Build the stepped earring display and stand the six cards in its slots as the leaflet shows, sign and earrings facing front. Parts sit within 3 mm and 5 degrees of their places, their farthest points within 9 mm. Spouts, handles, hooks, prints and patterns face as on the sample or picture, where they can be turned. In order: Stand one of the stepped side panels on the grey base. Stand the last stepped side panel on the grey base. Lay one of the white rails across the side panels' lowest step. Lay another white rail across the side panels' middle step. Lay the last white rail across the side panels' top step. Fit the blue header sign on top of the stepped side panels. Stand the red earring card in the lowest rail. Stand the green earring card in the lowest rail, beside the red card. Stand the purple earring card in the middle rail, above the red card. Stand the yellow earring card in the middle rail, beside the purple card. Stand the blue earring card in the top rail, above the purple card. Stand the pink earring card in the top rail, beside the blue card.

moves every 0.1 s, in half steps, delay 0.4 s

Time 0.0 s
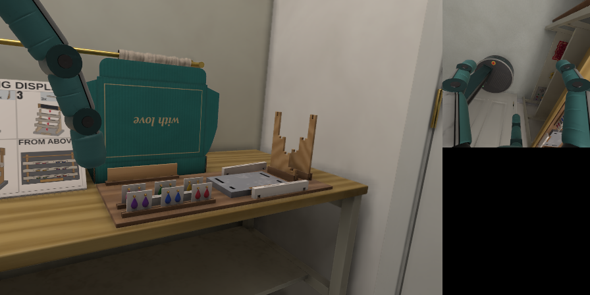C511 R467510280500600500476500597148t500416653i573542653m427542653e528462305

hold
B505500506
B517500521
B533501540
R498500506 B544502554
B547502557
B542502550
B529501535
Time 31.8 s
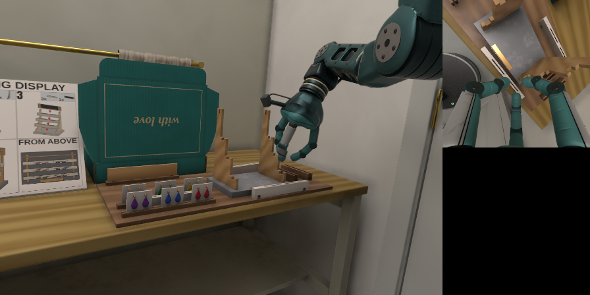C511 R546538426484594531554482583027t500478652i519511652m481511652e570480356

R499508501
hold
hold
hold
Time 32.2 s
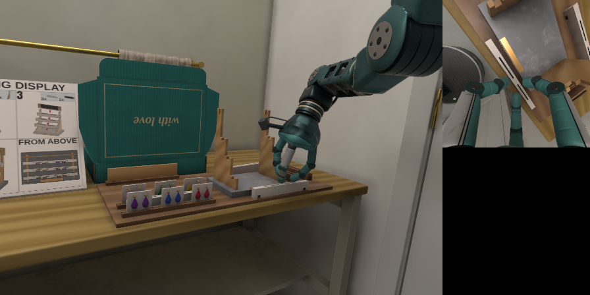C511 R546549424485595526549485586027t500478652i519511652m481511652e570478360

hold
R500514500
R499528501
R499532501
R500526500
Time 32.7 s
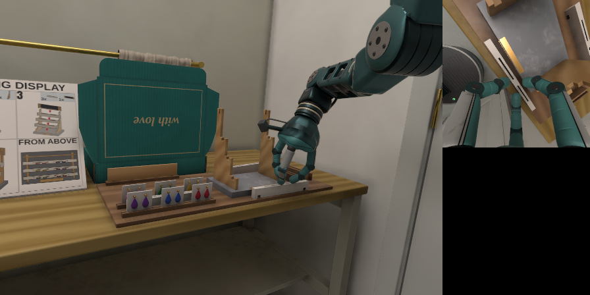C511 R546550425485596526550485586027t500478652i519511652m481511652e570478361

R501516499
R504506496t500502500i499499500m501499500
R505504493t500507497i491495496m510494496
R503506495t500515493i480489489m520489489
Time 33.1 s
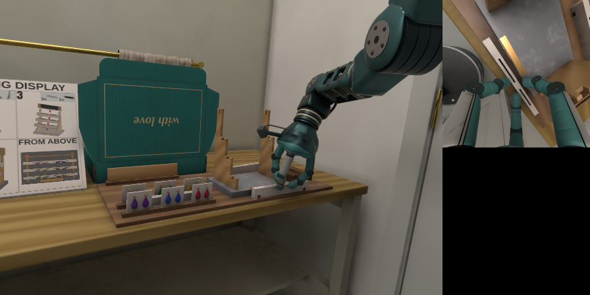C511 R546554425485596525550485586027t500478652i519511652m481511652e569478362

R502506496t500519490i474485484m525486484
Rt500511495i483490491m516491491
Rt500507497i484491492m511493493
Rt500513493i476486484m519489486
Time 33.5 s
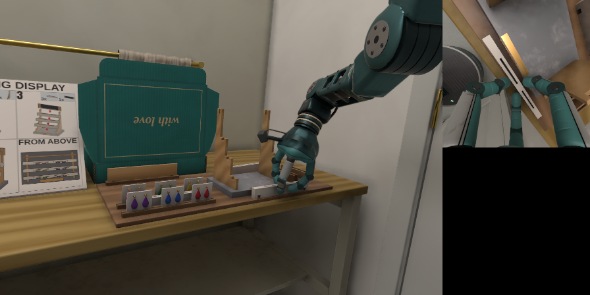C511 R546556424485595526550485585024t500480652i518511652m483510652e570478362

Rt500514492i474485482m520489485
R500496500
R500490500
R500486500
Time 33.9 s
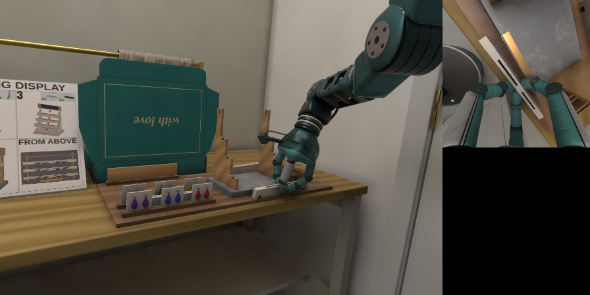C511 R546557424485595526550485585010t500488648i515509651m490505649e570478362

R500484500
hold
R500496500
hold
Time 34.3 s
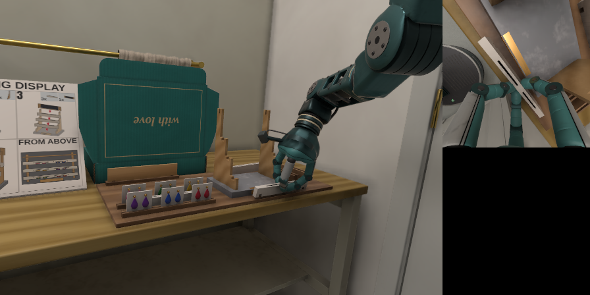C511 R547556424485596526550485586007t500491647i516509651m492504648e570478361

hold
hold
R497492497
R495482494499500499500
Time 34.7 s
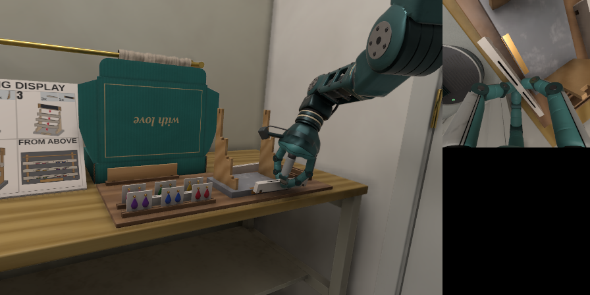C511 R547554424485596526550485586007t500491647i516509651m492504648e570478361

R485472484495502494500
R477466478489504491500
R467468484488506489500
R460474501488506489500
R457480518488504489500
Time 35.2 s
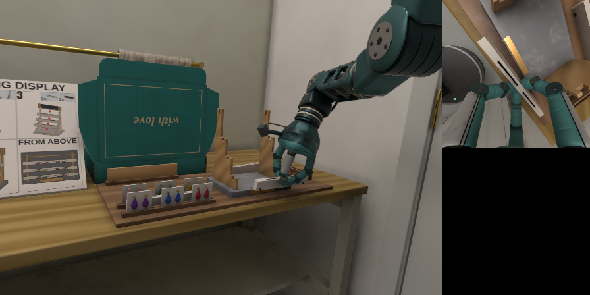C511 R546551423486596525550485586007t500491647i516509651m492504648e570478360

R459486529489504491500
R463494531490504492500
R467498527495502494500
R479502519497502497500
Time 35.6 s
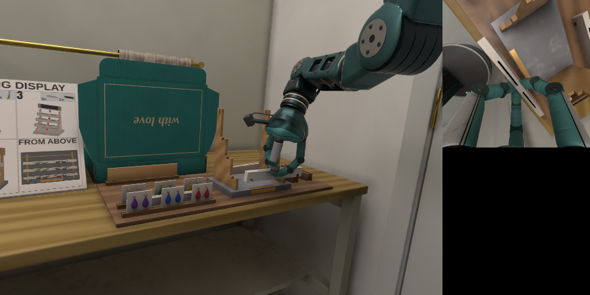C511 R539545421494598517552488585007t500491647i516509651m492504648e566478361

R490504509
R497502503
R499500501
hold
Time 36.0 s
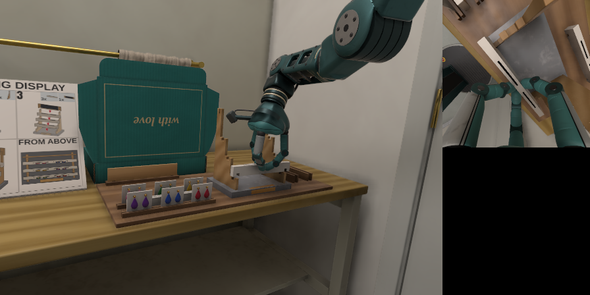C511 R532544426500599512553490584007t500491647i516509651m492504648e560472372

hold
hold
R500502500499500499500
R501508499
R500510500
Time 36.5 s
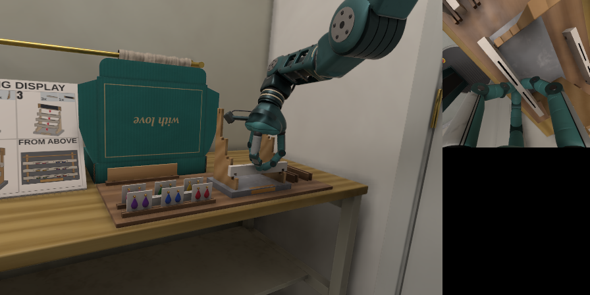C511 R531545427500599511554490584007t500491647i516509651m492504648e559471374

R500512500501500499500
R500512500
R501512499
R500512500t500512492i471483480m519489484
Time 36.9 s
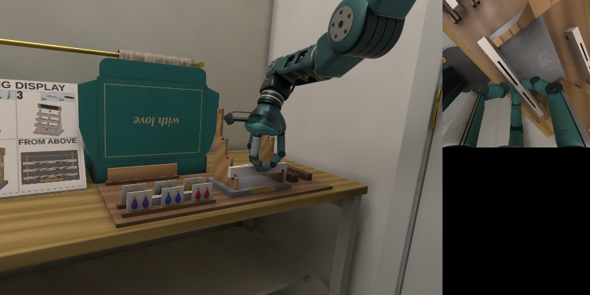C511 R531546427501599511554491584007t500491647i516509651m493504648e559471374

R500516500t500515490i468481476m523487481
R500520500t500518488i465480472m525485478
R500524500t500519487i464479470m526485476
R500526500
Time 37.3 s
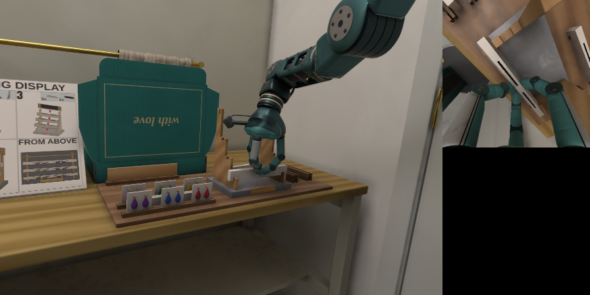C511 R531547427501599512553489584007t500491647i516509651m493504647e559470375

R500530500
R498502504i464479472
hold
R498504504
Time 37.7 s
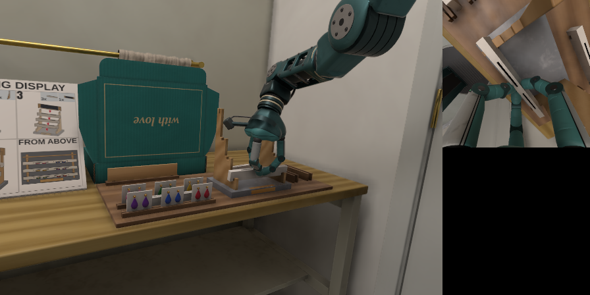C511 R531548427501599513554489584005t500493646i516509649m494504646e559470375

hold
hold
hold
R501498499496500498500t500512492i468482477m520488483
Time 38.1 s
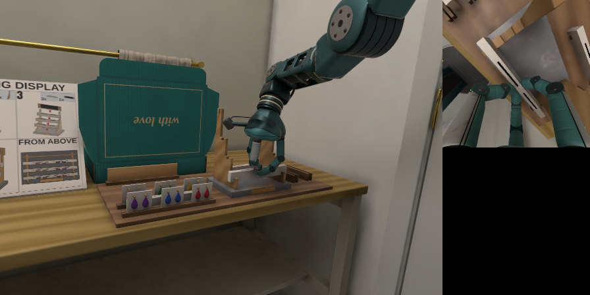C511 R531549427501599512553490584005t500493646i516509650m494503646e559470375

R501498499495500497500t500508495i473484482m516491488
R501500499493502495500
R501500499493502495500
hold
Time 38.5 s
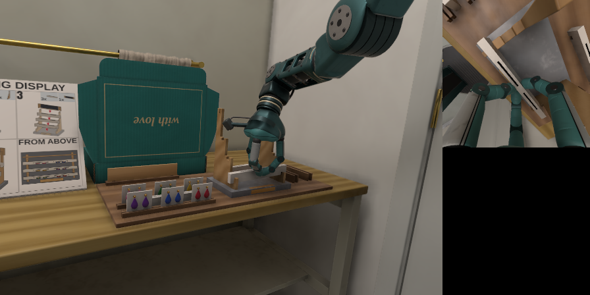C511 R531549427501599512553489584005t500493646i516509650m494503646e559470375

Rt500512492i469482478m519489484
Rt500515490i466480474m522487481
Ri467481475
Rt500509494i472484482m516491488
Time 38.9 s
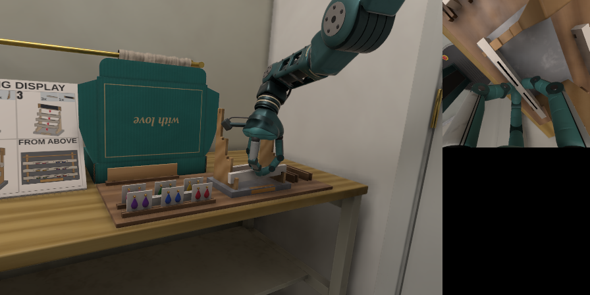C511 R531548427504600507554492584006t500492647i516509650m494503646e557468378

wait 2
R500500500500502500500
R499500499501504501500
R500500500500502503500
R501502499
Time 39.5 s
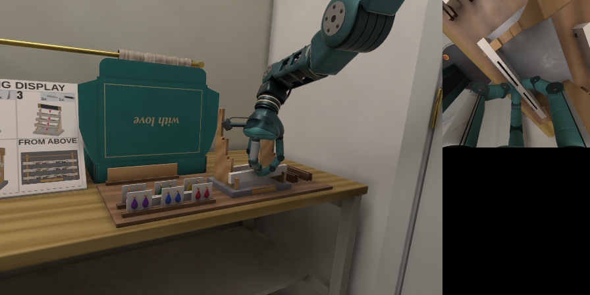C511 R531548427504600507554492584006t500492647i516510651m494503647e557468379

R501502501498500504500
R501504501497500505500
hold
hold
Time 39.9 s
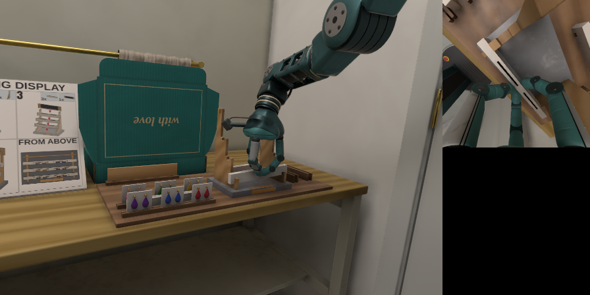C511 R531548427504600507555492583006t500492647i516510651m494503647e558468378

hold
hold
hold
R500500500
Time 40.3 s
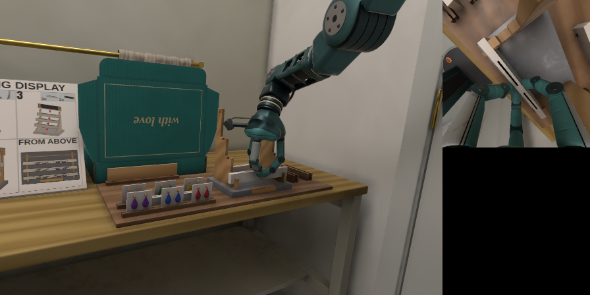C511 R531549427501600505555495583006t500492647i517510651m494503647e558467379

R500502500501500504500
R500506500
R500508500
R500510500
R501516499t500512492i469482478m519489484
R500516497t500515490i466480474m522487481
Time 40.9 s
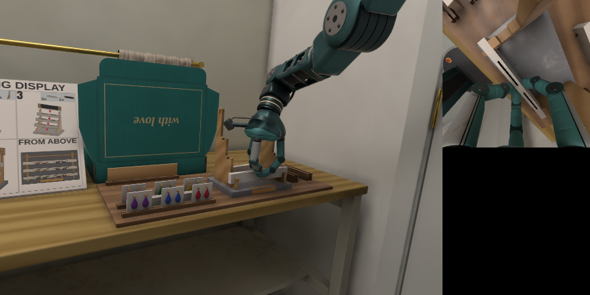C511 R531549427500600505555495583006t500492647i516510651m494503647e558468379

Rt500517488i463479470m525485477
Rt500517488
hold
hold
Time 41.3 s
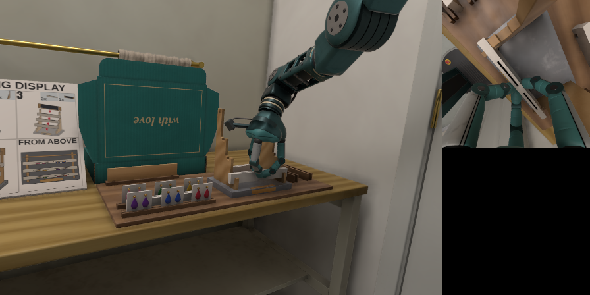C511 R531550427499600506555495583006t500493646i516510651m494503646e559467379

hold
R500508500
R500502500500502500500t500516489m525486478
Rt500509494i471483480m517490486
R500502500t500495503i489493495m500500499
Rt500484506i502501501m487508505
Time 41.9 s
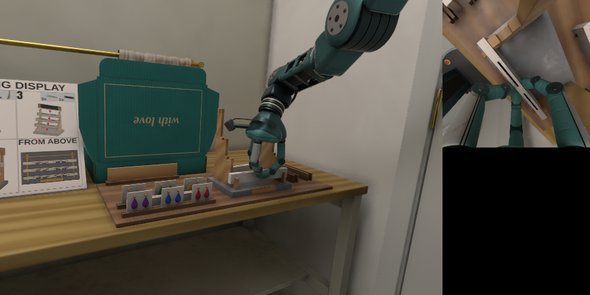C511 R531550427499600507555495583005t500494646i516509650m494503646e559468379

Rt500483506i504503502m484509506
Rt500482506i505503502m483510507
R499500499t500492503m492505503
R500488500t500499501i502501501m499501501
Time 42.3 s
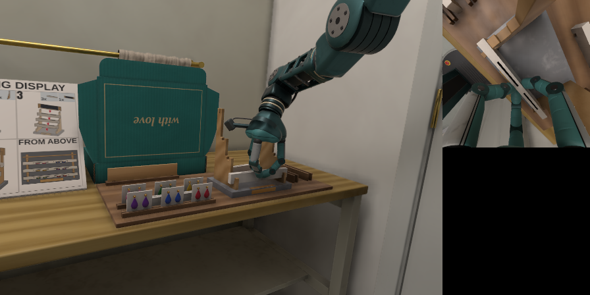C511 R531550427498600507556495583007t500491647i517510651m493504647e559468378

R500476497t500499499i503502500m499501499
R496458493501498501500t500494499i507504500m494503499
R488446484503494503500t500488500i511507500m489506500
R472446466512490508500t500484500i515508500m485509500
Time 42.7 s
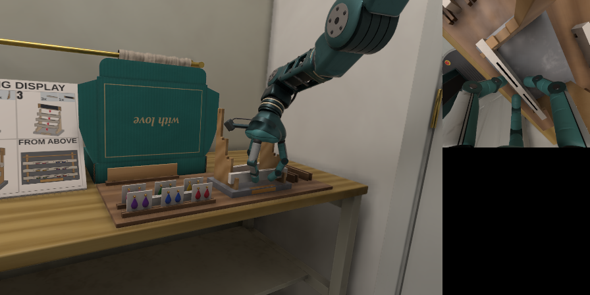C511 R531550427499600507556495583035t500473653i521512653m477513653e559468378

R458454447522484510500t500484500i515509500m485509500
R441460432525480513500
R430462434523476514500
R424470445523476517500
